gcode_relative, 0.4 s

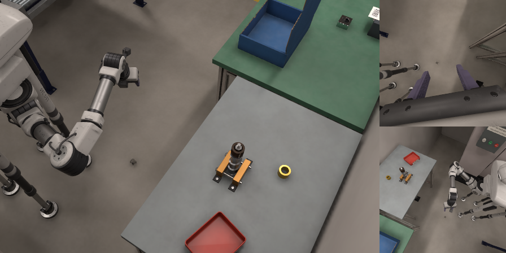R 499 303 799, -10 34 -94, 91 41 5, 62. Base. Camera 1117 -409 1932, -23 47 -85, 90 43 0

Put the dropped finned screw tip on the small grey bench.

G91 G1 X0.2 Y-0.4 Z-33.4
